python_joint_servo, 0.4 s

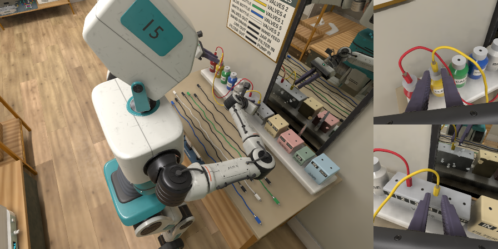R joints 73 10 -87 84 22 -67 73, 652 53 125, 79 17 -58, 22 -98 1, 23. L joints 58 70 -59 82 93 -35 -17, 656 436 164, 77 -25 -58, -32 -95 -1, 23. Torso joints 334. Base. Camera -33 -473 942, 29 55 -78, 88 -48 -1
right.servo_j([1.270, 0.172, -1.510, 1.468, 0.381, -1.161, 1.270])
right.gripper.move(0.023)
left.servo_j([1.013, 1.229, -1.034, 1.432, 1.615, -0.617, -0.292])
left.gripper.move(0.023)
torso.move(0.334)
base.move(0.000, 0.000, 0.000)

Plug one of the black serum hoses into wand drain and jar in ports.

right.servo_j([1.363, 0.226, -1.508, 1.615, 0.658, -1.306, 1.041])
left.servo_j([1.107, 1.260, -1.034, 1.452, 1.589, -0.900, -0.445])
